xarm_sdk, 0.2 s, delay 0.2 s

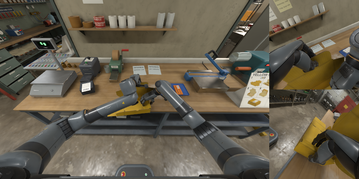R 573 -107 903, 0 3 -100, -7 100 3, 40, tips 17 24 124, 26 79 125, 6 82 125, -15 78 121. L 616 -35 1091, 33 -30 -89, -94 -4 -34, 0, tips 17 -38 123, 24 -51 124, 6 -49 122, -13 -48 119. Base. Head 0 46. Camera 129 0 1535, 70 0 -72, 0 -100 0
right.set_servo_cartesian([572.6, -107.4, 903.4, 178.5, 0.0, -176.1])
right.set_gripper_position(357)
right.move_thumb(17.1, 23.6, 123.6)
right.move_index(26.4, 78.5, 124.7)
right.move_middle(5.6, 82.1, 124.6)
right.move_ring(-15.3, 77.8, 121.1)
left.set_servo_cartesian([615.7, -34.6, 1091.3, -159.4, -17.4, -93.8])
left.set_gripper_position(0)
left.move_thumb(17.3, -37.6, 122.7)
left.move_index(23.9, -51.3, 124.5)
left.move_middle(5.6, -49.5, 122.4)
left.move_ring(-12.7, -48.4, 119.1)
base.move(0.0, 0.0, 0.0)
head.move(0.1, 45.8)

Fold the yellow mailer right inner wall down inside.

right.set_servo_cartesian([572.8, -106.6, 900.1, 179.7, -0.2, -176.1])
right.set_gripper_position(193)
right.move_thumb(17.9, 31.2, 122.2)
right.move_index(26.2, 70.9, 124.8)
right.move_middle(5.6, 79.1, 124.5)
right.move_ring(-15.3, 76.5, 121.2)
left.set_servo_cartesian([616.0, -34.1, 1084.4, -160.1, -17.3, -93.4])
left.move_thumb(22.6, -72.6, 103.7)
left.move_index(21.9, -32.8, 115.7)
left.move_middle(5.6, -33.6, 112.4)
left.move_ring(-12.7, -45.3, 117.3)
